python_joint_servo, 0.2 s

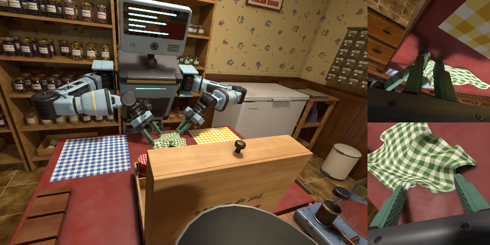R joints 115 40 -85 134 -125 63 47, 447 -24 17, 41 54 -73, 79 -61 0, 73. L joints 113 63 -81 133 -84 49 -3, 413 112 20, 12 -70 -71, 94 30 -14, 16. Torso joints 311. Base. Camera 1152 -178 468, -83 34 -45, 33 94 11
right.servo_j([2.009, 0.704, -1.479, 2.342, -2.175, 1.095, 0.826])
right.gripper.move(0.073)
left.servo_j([1.967, 1.093, -1.421, 2.320, -1.467, 0.852, -0.045])
left.gripper.move(0.016)
torso.move(0.311)
base.move(0.000, 0.000, 0.000)

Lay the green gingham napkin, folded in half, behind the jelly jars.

right.servo_j([2.004, 0.706, -1.487, 2.330, -2.173, 1.100, 0.821])
right.gripper.move(0.074)
left.servo_j([1.967, 1.090, -1.421, 2.316, -1.466, 0.854, -0.046])
